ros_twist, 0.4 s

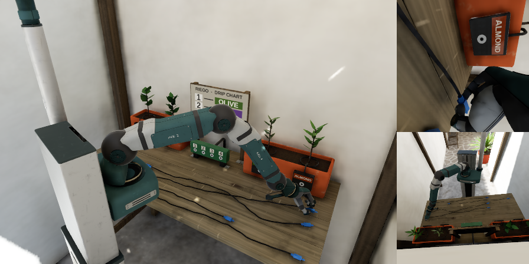R 655 -410 33, 9 -65 -76, 99 14 0, 4, tips 18 33 106, 18 59 108, 6 44 67. Base. Camera -237 -739 847, 58 67 -46, 75 -66 -1

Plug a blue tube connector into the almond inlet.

twist: {linear: {x: 0.001, y: 0.000, z: 0.017}, angular: {x: 0.00, y: 0.00, z: 0.00}}
gripper: {position: 0.000}
thumb: {thumb_x: 0.000, thumb_y: 0.000, thumb_z: 0.000}
index: {index_x: 0.000, index_y: 0.000, index_z: 0.000}
middle: {middle_x: 0.000, middle_y: 0.000, middle_z: -0.007}
cmd_vel: {linear: {x: 0.000, y: 0.000}, angular: {z: 0.000}}
